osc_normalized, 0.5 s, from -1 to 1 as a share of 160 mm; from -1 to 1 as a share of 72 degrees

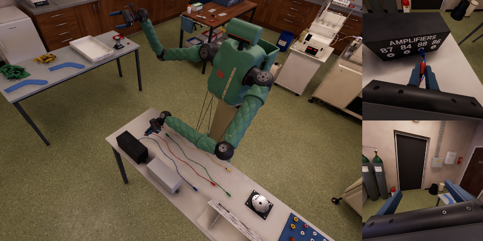R 602 -719 722, 96 -26 -7, -22 -92 33, 110. L 756 -182 104, 66 -27 -70, -37 -93 0, 14. Base. Camera 1250 609 1326, -49 -44 -75, -73 67 8

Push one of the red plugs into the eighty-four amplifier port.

[0.000, 0.000, 0.000, 0.000, 0.000, 0.000, -1.00, 0.113, 0.108, -0.181, -0.003, -0.004, 0.276, 1.00, 0.000, 0.000, 0.000]
